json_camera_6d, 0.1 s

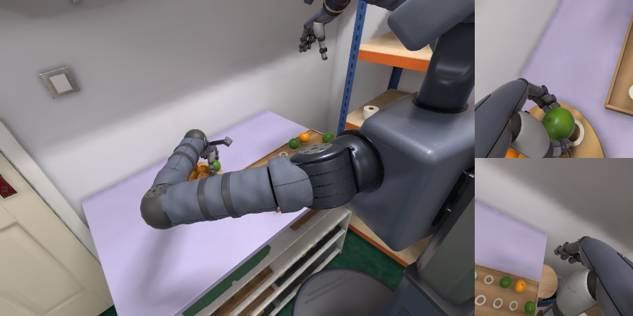R 246 -346 803, 11 78 62, -38 -54 75, 96, tips 15 -12 123, 21 106 124, 4 106 125, -13 107 122, -28 104 102. L -95 28 995, 11 78 62, -5 63 -78, 43, tips 15 -18 124, 23 -75 126, 6 -75 126, -10 -43 56, -22 -42 51. Base. Camera 706, -11 -78 -62
{"right": {"position": [0.246, -0.346, 0.803], "rotation": [-0.919, 0.318, -0.234, -0.378, -0.539, 0.753], "gripper": 0.096, "thumb": [0.015, -0.012, 0.123], "index": [0.021, 0.106, 0.124], "middle": [0.004, 0.106, 0.125], "ring": [-0.013, 0.107, 0.122], "little": [-0.028, 0.104, 0.102]}, "left": {"position": [-0.095, 0.028, 0.995], "rotation": [0.993, -0.054, -0.104, -0.047, 0.626, -0.779], "gripper": 0.043, "thumb": [0.015, -0.018, 0.124], "index": [0.023, -0.075, 0.126], "middle": [0.006, -0.075, 0.126], "ring": [-0.010, -0.043, 0.056], "little": [-0.022, -0.042, 0.051]}, "base": [0.000, 0.000, 0.000]}

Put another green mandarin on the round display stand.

{"right": {"position": [0.246, -0.346, 0.803], "rotation": [-0.919, 0.318, -0.233, -0.378, -0.539, 0.753], "gripper": 0.096, "thumb": [0.015, -0.012, 0.123], "index": [0.021, 0.106, 0.124], "middle": [0.004, 0.106, 0.125], "ring": [-0.013, 0.107, 0.122], "little": [-0.028, 0.104, 0.102]}, "left": {"position": [-0.095, 0.048, 1.007], "rotation": [0.993, -0.060, -0.099, -0.040, 0.624, -0.780], "gripper": 0.028, "thumb": [0.016, -0.034, 0.121], "index": [0.022, -0.067, 0.124], "middle": [0.006, -0.066, 0.123], "ring": [-0.010, -0.043, 0.056], "little": [-0.021, -0.042, 0.051]}, "base": [0.000, 0.000, 0.000]}
